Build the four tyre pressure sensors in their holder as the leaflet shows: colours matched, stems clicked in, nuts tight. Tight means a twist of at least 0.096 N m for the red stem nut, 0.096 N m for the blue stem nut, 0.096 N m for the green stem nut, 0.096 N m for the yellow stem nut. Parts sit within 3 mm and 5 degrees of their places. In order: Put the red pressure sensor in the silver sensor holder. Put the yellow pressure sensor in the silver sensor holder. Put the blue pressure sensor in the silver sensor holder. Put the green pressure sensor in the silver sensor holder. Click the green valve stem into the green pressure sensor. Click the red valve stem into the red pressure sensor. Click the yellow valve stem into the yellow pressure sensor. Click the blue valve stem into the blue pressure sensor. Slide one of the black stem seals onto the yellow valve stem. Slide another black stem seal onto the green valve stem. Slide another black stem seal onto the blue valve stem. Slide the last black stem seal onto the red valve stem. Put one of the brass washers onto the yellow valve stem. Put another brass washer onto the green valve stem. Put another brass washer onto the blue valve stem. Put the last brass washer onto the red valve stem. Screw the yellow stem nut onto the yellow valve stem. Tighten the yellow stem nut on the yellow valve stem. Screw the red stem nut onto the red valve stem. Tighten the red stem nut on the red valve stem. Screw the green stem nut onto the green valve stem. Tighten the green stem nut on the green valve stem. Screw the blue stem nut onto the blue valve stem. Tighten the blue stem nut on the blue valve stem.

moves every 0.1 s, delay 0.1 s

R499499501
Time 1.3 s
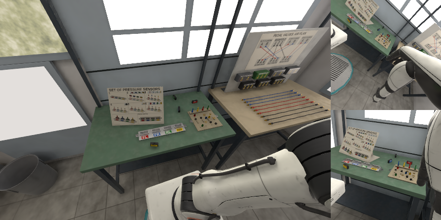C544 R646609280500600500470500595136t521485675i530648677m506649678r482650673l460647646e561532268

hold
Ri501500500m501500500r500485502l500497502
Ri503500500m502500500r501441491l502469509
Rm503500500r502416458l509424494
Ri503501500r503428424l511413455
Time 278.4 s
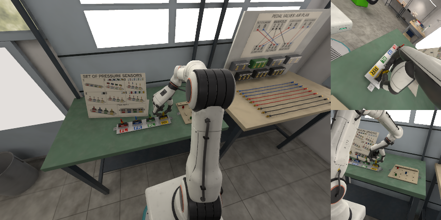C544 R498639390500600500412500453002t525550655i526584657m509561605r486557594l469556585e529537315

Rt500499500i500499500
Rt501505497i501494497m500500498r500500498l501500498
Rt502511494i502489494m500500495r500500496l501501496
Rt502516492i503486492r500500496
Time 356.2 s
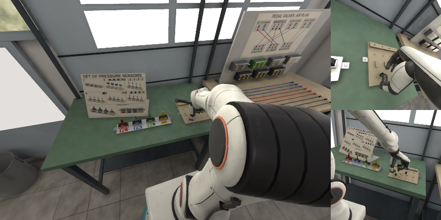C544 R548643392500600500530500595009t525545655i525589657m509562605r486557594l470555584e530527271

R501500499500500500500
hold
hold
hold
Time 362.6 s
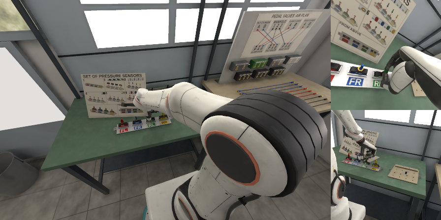C544 R478638385500600500510500600000t525550654i526580656m509564589r485561579l469559572e530527274

R501501499499518500500i502490495
R500502499500530500500t501511496
R500502498500542499500
R500501498499548499500
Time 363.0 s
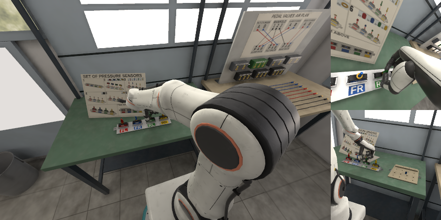C544 R478638385499600501551500586000t524551654i526580656m509564589r485561579l469559572e524527281

R499502498499549499500
R499502498498550499500
R499502498498550500500
R499502499498550500500
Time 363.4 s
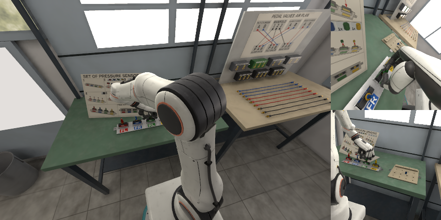C544 R478638384499600502596500528000t524551654i526580656m509564589r485561579l469559572e510532297

R499502499498550500500
R499502500498550500500
R499502500498550500500
R500503500498550501500
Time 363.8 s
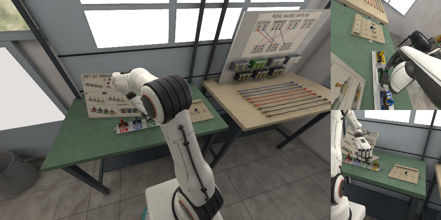C544 R477638384501600501589500454000t524551654i526580656m509564589r485561579l469559572e502542314

R500503500499550501500
R500502501499550501500
R500502501499549502500
R501502501499541502500
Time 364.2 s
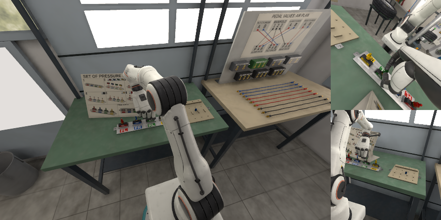C544 R476638384501600501533500406000t524551654i526580656m509564589r485561579l469559572e505548324

R501502501499531502500t502508497i502491496
R501501500500518502500t501503499i501497499
Rt500499500i500501500
R502500499t500499500
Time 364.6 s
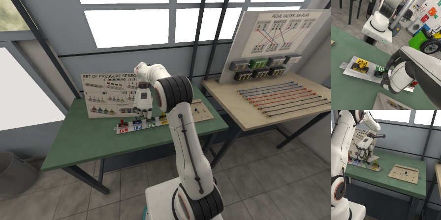C544 R476638384500600500504500400001t524550654i526581656m509564589r485561579l469559572e509548326

R502499499500498501500t500498500i499502500
R502499499500489500500t500498500i499502500
R501499499500476500500t500497500i499503500
R501499498501463500500
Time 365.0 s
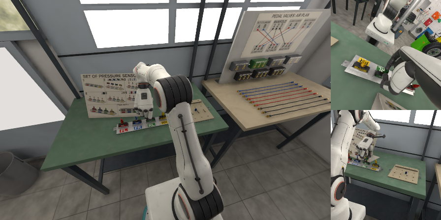C544 R477638384500600500522500402005t524548654i525584656m509564589r485561579l469559572e507548325

R501499498501453500500i500502500m500499502r500499501l500499501
R501499498500449499500t501500500i500502500m500499508r501496504l500498505
R502499499500447498500m500499508r501496505l500498504
R502499499501447499500t501501501m500500509r501498508l501498508
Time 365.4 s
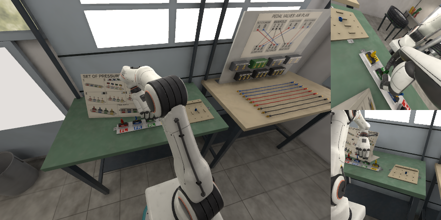C544 R477638384499600500582501443007t524546654i525586657m509562595r486557583l468557576e502543316

R502498499501447499500t500500501m499500508
R502498500501447499500m500500503r500500504l501500504
R502498500501448499500m500500503r499500503l501500502
R502498500501448499500m500500503r499500503l501500502
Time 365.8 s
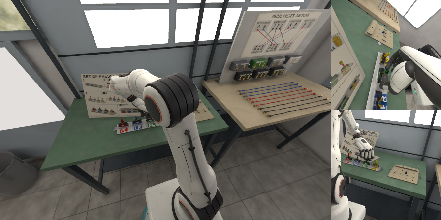C544 R478638384499600499598501519007t524546655i525587657m509562601r486557589l469556581e508534300

R501498500501448500500l500500502
R501498500501448501500r500500503l500500502
R501497500502450501500m500500501
R501497500502454501500m500500501l501499501
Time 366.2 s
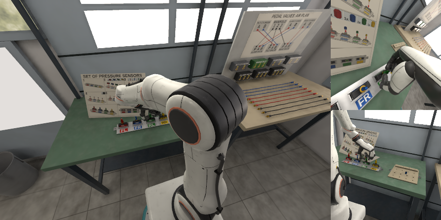C544 R478638385500600499556501583007t524546655i525587657m509562604r486557593l469556584e522528284

R501498500502458501500
R501498500501463501500
R501498500501472501500
R501498501502480502500
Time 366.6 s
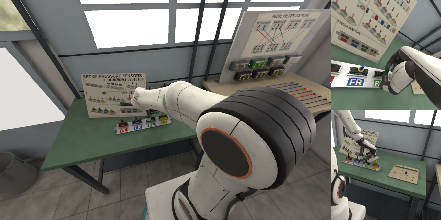C544 R478638385501600499504501600007t524546655i525587657m509562605r486557593l470555584e530527275

R501498501501483502500
R501498500501484501500
R501499501501484501500
R501499501500483501500
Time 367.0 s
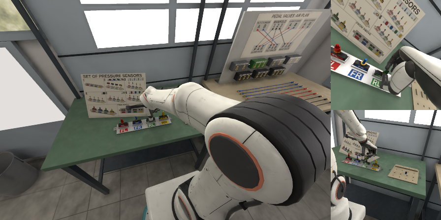C544 R478638385501600500478500598007t524546655i525587657m509562605r486557593l470555584e531527272

R501499501500484501500
R501499501500485501500
R501499500500486501500
R501499500500486501500
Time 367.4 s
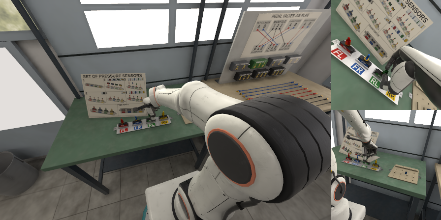C544 R478638385501600500456501590007t524546655i525587657m509562605r486557593l470555584e531527273

R501500500500485501500
R500500501500485501500
R500499501500485500500
R500499500500482500500
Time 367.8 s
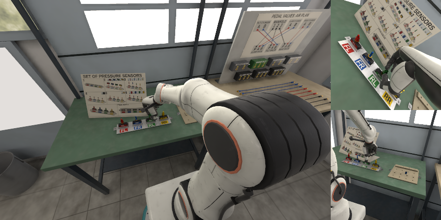C544 R478638385501600500437500577007t524546655i525587657m509562605r486557593l470555584e530527276

R500500500500478501500
R500500500499477501500
R500499500499476501500
R500500500499472501500
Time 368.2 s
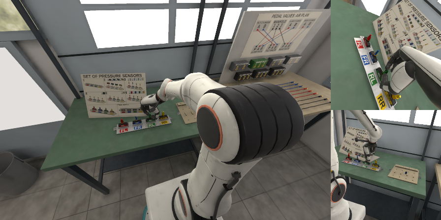C544 R477638386500600501414500551007t524546655i525587657m509562605r486557593l470555584e529527283

R500500500499465500500
R499501499499459500500
R499501499499454500500
R500501499498451500500
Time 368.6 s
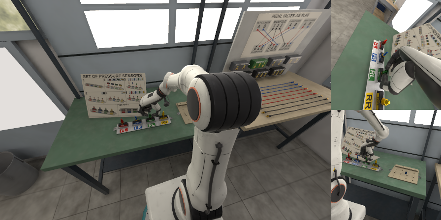C544 R477638385500600502400500492007t524546655i525587657m509562605r486557593l470555584e526531300

R500501499498458499500
R500501499498468499500
R500500498498483499500
hold
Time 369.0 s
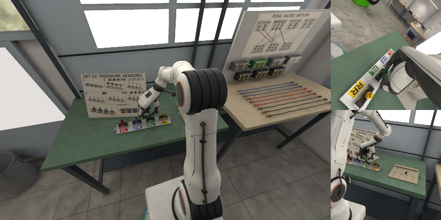C544 R476638385499600501415500447007t524546655i525587657m509562605r486557593l470555584e523536312

hold
hold
hold
hold
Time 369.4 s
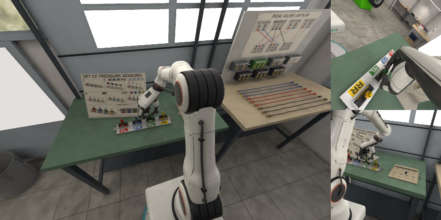C544 R476638385500600500415500447007t524546655i525587657m509562605r486557593l470555584e522537313

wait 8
R501498499500492500500
R501498498500487500500t500503500i500497500
R500499499500491500500t500505500i500495500
hold
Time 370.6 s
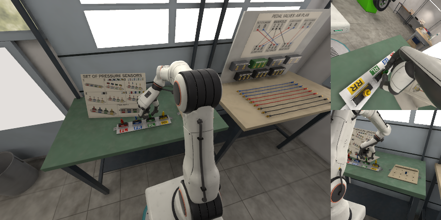C544 R476638385500600500422500438005t524548655i525586657m509562605r486557593l470555584e521538315

Rt500504500i501495500
R501499499t500499499i500499499
Rt501503498i501496498m500500499r500500498l500501499
R501499499t501507496i501492495m500500495r500500496l501500496
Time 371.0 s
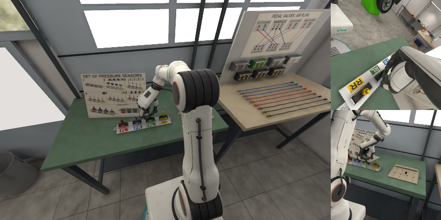C544 R477638385500600500422500437001t524550655i526583657m509562605r486557593l470555584e521538316

Rt501510495i502490495r500500496l501501496
R501499499500501500500m500500495r500500496l501501496
R501500499500507500500t501510496i502490496m500500496r500500496l501501496
R501501500500517500500m500500496r500501496
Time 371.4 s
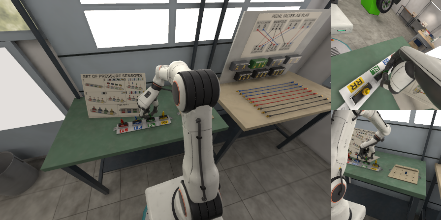C544 R476638385500600500421500438000t525551653i526581656m509562599r486557588l470557580e522538315

R501500501500531500500m500500496r500501496l500501497
R502500500501544500500m500500496r500501496l500501497
R503499500501550501500m500500496r500501496l500501497
R503499500502550501500m500500496r499501496l500501497
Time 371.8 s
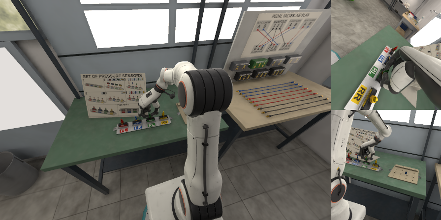C544 R477638385501600499401501486000t524551654i526581656m509562594r486558583l470558576e526531301

R503499499502545500500
R503499498502539500500m500501497r499502498l500501498
R502499499502535500500
R502499499502528500500
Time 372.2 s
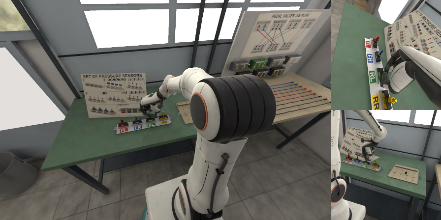C544 R477638386500600498413501549000t524551654i526581656m509563590r486559580l469559573e528527284

R501499499502521500500m500501499r500502499
R501499499502518499500
R501499499501518499500
R501499499501518500500
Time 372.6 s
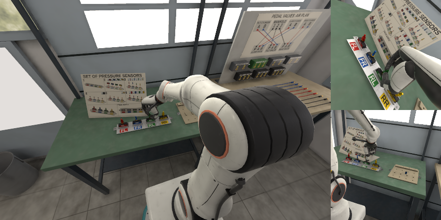C544 R478638385500600499434500575000t524551654i526581656m509564589r486561579l469559572e530527277

R501499499501517500500
R501500499501516499500
R500500499500515499500
R500499499500514500500
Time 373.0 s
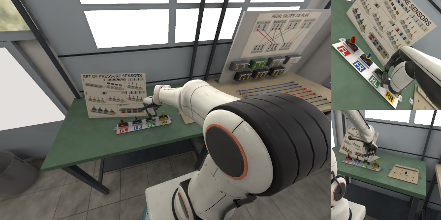C544 R478638385500600500455500590000t524551654i526581656m509564589r486561579l469559572e531527273

R501499499500514500500
R501500499500515499500
R500500499500515499500
R500500499500517500500
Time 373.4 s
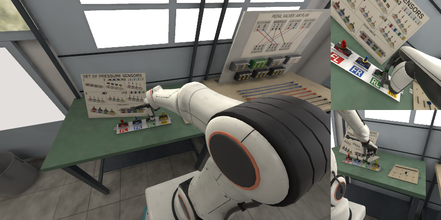C544 R478639385500600500476500597000t524551654i526581656m509564589r486561579l469559572e531527272

R501500498500520500500
R501500498500521499500
R501500499499521499500
R501500499499525499500
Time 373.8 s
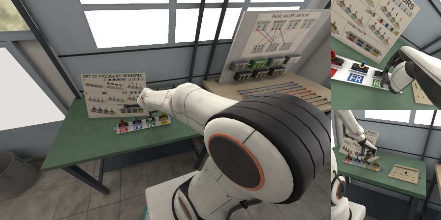C544 R478638385499600500506500600000t524551654i526581656m509564589r486561579l469559572e530527274

R501500499499535499500
R500501498499544499500
R499501498499549499500
R499501498499551499500
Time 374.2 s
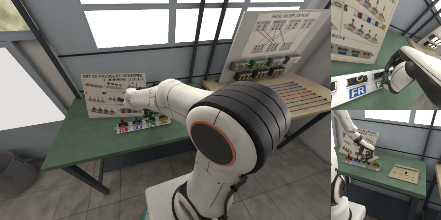C544 R478638385499600501558500581000t524551654i526581656m509564589r486561579l469559572e521528285

R500502498498551499500
R499502497497551499500
R499502497497551500500t503509496i502490494
R499502498498550500500
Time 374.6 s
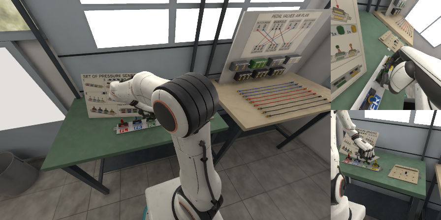C544 R478638384500600502598500518000t524551654i526581656m509564589r486561579l469559572e507535302

R499502499498551500500
R499502499498551501500
R499502499498551502500
R499501499498551502500
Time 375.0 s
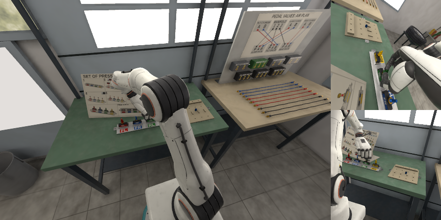C544 R477638384501600502583500444000t525551654i527581656m509564589r486561579l469559572e502544317

R500501500498551502500
R500501500499548502500
R500500500499540502500
R500500500499529503500t501507498i500493497
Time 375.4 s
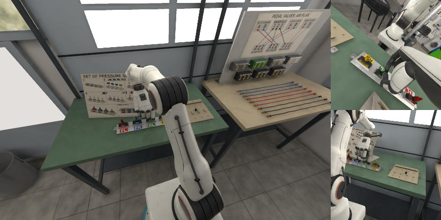C544 R477638384502600501524500403000t525551654i527581656m509564589r486561579l469559572e507548325

R501499500500515503500t500502499i500498499
R501499499500505503500t500499500i500501500
R500498499t500498500i501501500
R500498499500497501500t500498500i500502500
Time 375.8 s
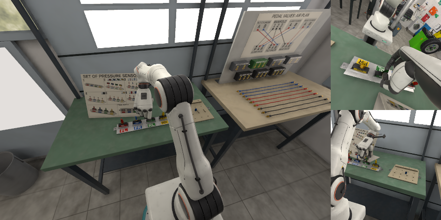C544 R477638384501600500504500400002t525550654i526582656m509564589r486561579l469559572e509547326

R501498499500486500500t500498500i500502500
R501499498500474501500t501498500i500502500
R501500498500461500500
R501500498500451499500t500499500
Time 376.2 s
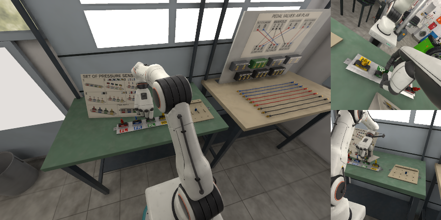C544 R477638384499600500531501405006t525547654i526584656m509564589r486561579l469559572e505547323

R500499498500448499500
R501499498500448499500
R502498499501447499500i500501500m500500501r500500501l500500501
R502498499501447499500i499502500m500499507r500499502l499499502
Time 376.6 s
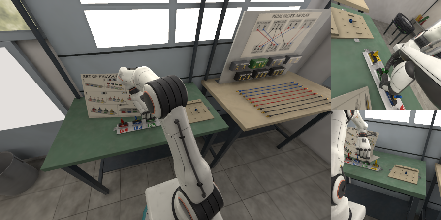C544 R477638384499600500589501455006t525547654i526585656m509564589r486561579l469559572e503541312

R502498499501448499500m500499508r501497509l500497508
R502499500501448499500t500500501m500500508r500498506l500498505
R501498500501447500500m500500508r500496506l502498507
R501497500501448500500m500499508r500498505l502499506
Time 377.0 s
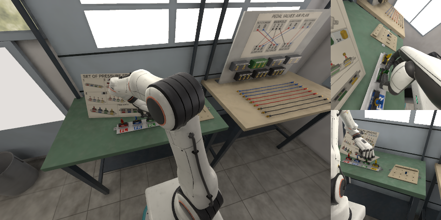C544 R478638384500600499594501533007t525546654i526587656m509563597r486558587l468557579e512531295

R501498499501449500500t499500500m500498506l502498504
R502499499502450501500m499500503r500500503l500500503
R501498500502455501500r499501502l500500501
R501497500501459501500m500500501r499501502
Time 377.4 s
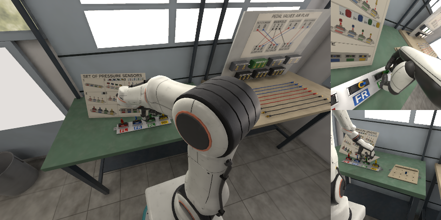C544 R478638385501600499545501589006t524547655i526587656m509562605r486556592l470555584e526527280

R501498500501465501500m500500501r500501502
R501498500501474502500
R501498500501480502500r500500501
R501499501501483501500
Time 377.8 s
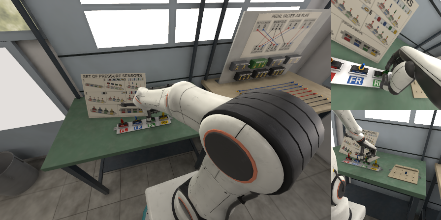C544 R478638385501600499499501600006t524547655i526587656m509562605r486557594l470555584e531527273

R501499501501484501500
R501499501501484501500
R501499500500484501500
R501499500500485501500
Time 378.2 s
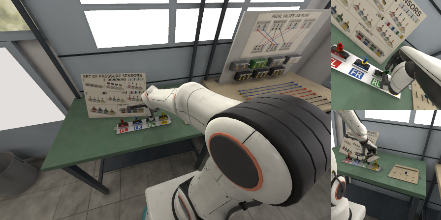C544 R478638385501600500474500596006t524547655i526587656m509562605r486557594l470555584e531527272

R501499501500485501500
R501499501500485501500
R501499501500486501500
R501499500500486501500
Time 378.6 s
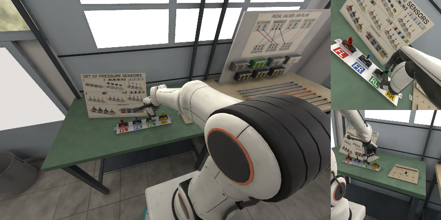C544 R478638385501600500452501588006t524547655i526587656m509562605r486557594l470555584e531527274

R500500500500485501500
R500500500500484501500
R500500500500481500500
R500499500500477500500
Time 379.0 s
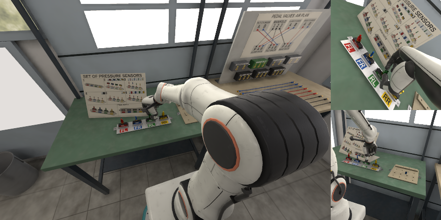C544 R478638385501600500432500574007t524547655i526587656m509562605r486557594l470555584e530527277

R500499501499476501500
R500500501499476501500
R500500500499470501500
R500500499499463500500
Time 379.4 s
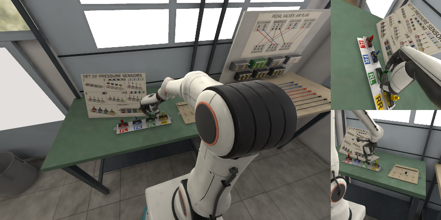C544 R477638386500600501410500543007t524547655i526587656m509562605r486557594l470555584e528528287

R499501499499458500500
R499501499498452500500
R500501499498452500500
R500501499498461499500
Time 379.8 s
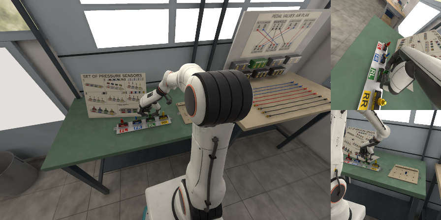C544 R477638385499600502403500477007t524546655i526587656m509562605r486557594l470555584e525533306

R500500498498473499500
R500500499498487499500
R501500499
hold
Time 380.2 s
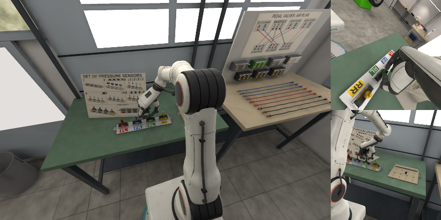C544 R476638385499600501416500447007t524546655i526587656m509562605r486557594l470555584e522537313

hold
hold
hold
hold
